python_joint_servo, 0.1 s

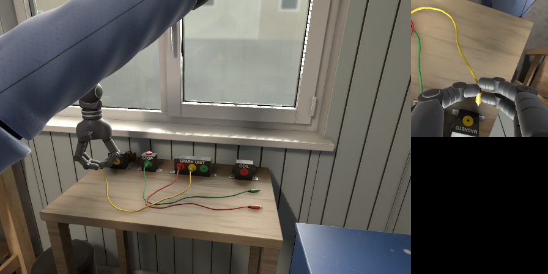R joints -43 137 39 119 -61 20 71, 664 -321 67, 0 0 -100, 8 100 0, 0, tips 0 -12 159, 15 7 159, -15 13 161. Torso joints 507. Base. Camera -171 -557 467, 93 -15 -34, -15 -99 2
arm.servo_j([-0.756, 2.389, 0.679, 2.084, -1.067, 0.358, 1.247])
arm.gripper.move(0.000)
arm.move_thumb(0.000, -0.012, 0.159)
arm.move_index(0.015, 0.007, 0.159)
arm.move_middle(-0.015, 0.013, 0.161)
torso.move(0.507)
base.move(0.000, 0.000, 0.000)

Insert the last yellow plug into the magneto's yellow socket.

arm.servo_j([-0.789, 2.404, 0.679, 2.022, -1.062, 0.356, 1.350])
arm.move_thumb(0.000, 0.001, 0.150)
arm.move_index(0.015, 0.000, 0.154)
arm.move_middle(-0.015, -0.001, 0.154)
